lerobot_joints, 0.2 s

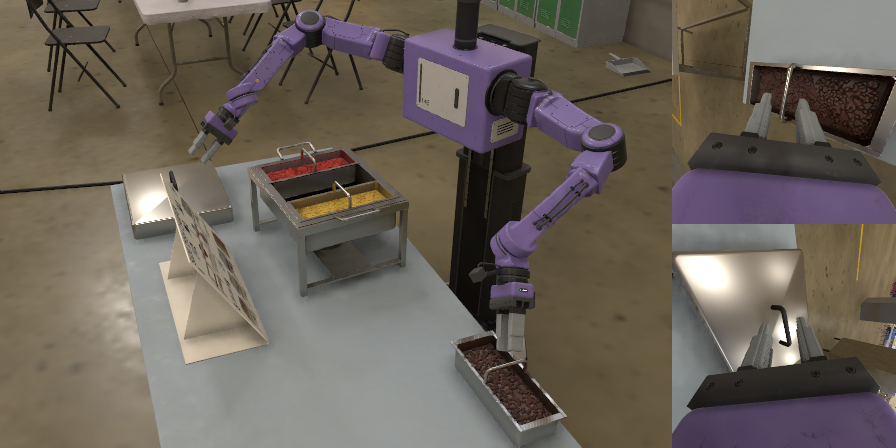R joints 114 55 45 85 56 38 -36, 691 -410 174, 70 -11 -70, 68 -21 71, 36. L joints 98 82 62 82 37 52 -13, 552 666 121, 49 49 -73, -20 -74 -64, 36. Torso joints 734. Base. Camera 1472 1359 1092, -50 -69 -52, -81 59 -2
{"right_j1.pos": 114.3, "right_j2.pos": 55.5, "right_j3.pos": 44.6, "right_j4.pos": 85.4, "right_j5.pos": 56.0, "right_j6.pos": 37.9, "right_j7.pos": -35.7, "right_grip.pos": 38, "left_j1.pos": 97.9, "left_j2.pos": 82.2, "left_j3.pos": 62.1, "left_j4.pos": 82.2, "left_j5.pos": 37.4, "left_j6.pos": 52.1, "left_j7.pos": -12.8, "left_grip.pos": 38, "t1.pos": 733.7, "forward.pos": 0.0, "left.pos": 0.0, "turn_left.pos": 0.0}

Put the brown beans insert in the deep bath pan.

{"right_j1.pos": 104.4, "right_j2.pos": 51.4, "right_j3.pos": 45.1, "right_j4.pos": 73.5, "right_j5.pos": 48.2, "right_j6.pos": 31.2, "right_j7.pos": -26.2, "right_grip.pos": 38, "left_j1.pos": 97.8, "left_j2.pos": 82.2, "left_j3.pos": 62.1, "left_j4.pos": 82.2, "left_j5.pos": 37.4, "left_j6.pos": 52.0, "left_j7.pos": -12.8, "left_grip.pos": 38, "t1.pos": 733.7, "forward.pos": 0.2, "left.pos": 0.0, "turn_left.pos": 0.0}
